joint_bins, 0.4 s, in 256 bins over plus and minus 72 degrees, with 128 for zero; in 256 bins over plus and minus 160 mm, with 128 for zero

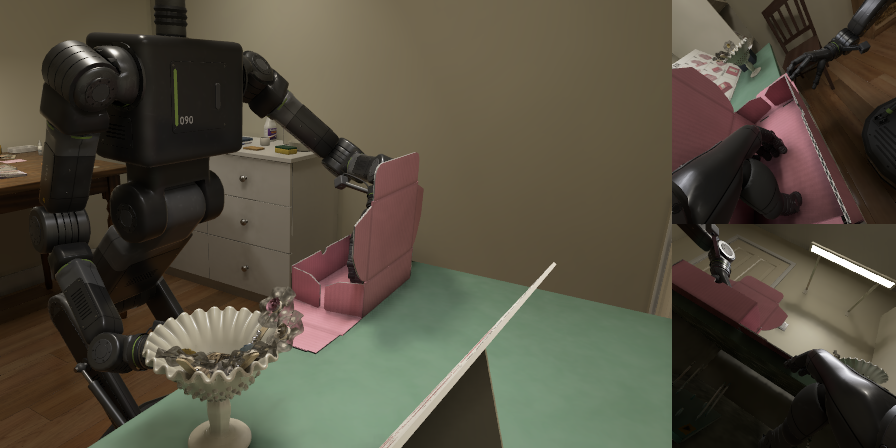R joints -25 -1 13 85 145 -54 -145, 331 -207 712, 86 27 -43, 41 12 91, 96, tips 15 -12 123, 21 104 125, 4 106 125, -13 107 121, -28 104 102. L joints 39 37 -50 99 73 -67 -39, 421 99 797, 0 0 -100, -17 99 0, 59, tips 15 -11 124, 20 -84 125, 4 -87 125, -12 -88 121, -28 -90 109. Torso joints 298. Base. Camera 883 -808 1209, -48 83 -29, 86 51 3

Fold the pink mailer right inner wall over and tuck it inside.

127 151 120 145 120 136 155 255 128 128 128 128 128 128 128 128 128 128 128 128 128 128 128 128 128 128 128 128 128 128 172 128 128 128 128 128 128 128 128 128 128 128 128 128 128 128 128 128 128 128
